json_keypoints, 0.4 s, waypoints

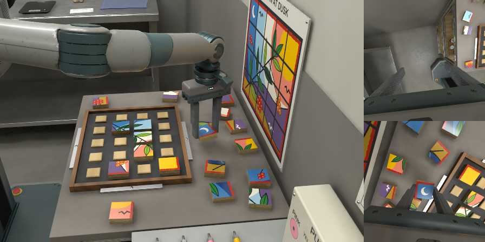R 725 -275 56, 1 -1 -100, -95 -32 -1, 53. L 527 342 311, 0 0 -100, 0 -100 0, 128. Base. Camera 568 -1169 673, 8 84 -54, 100 -10 0
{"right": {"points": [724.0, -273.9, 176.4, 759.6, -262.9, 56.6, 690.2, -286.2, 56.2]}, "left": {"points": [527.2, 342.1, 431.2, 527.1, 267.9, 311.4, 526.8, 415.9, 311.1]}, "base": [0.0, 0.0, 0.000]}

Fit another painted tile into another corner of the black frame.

{"right": {"points": [657.5, -177.4, 181.4, 674.1, -148.3, 61.4, 640.5, -206.5, 61.5]}, "left": {"points": [527.4, 342.6, 431.3, 527.3, 268.3, 311.5, 527.0, 416.3, 311.1]}}
